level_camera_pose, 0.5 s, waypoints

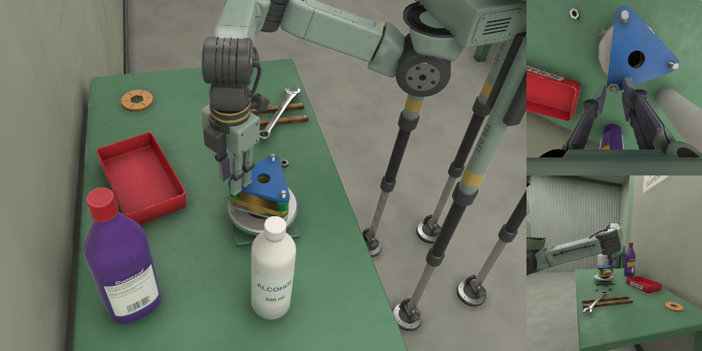R -42 676 627, 0 100 0, 75 0 -66, 27. Base. Camera 816, 1 73 68, 100 -2 0
R490669407500600500575500434027 B500500500

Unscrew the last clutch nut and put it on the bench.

R489669408500600500476500403027
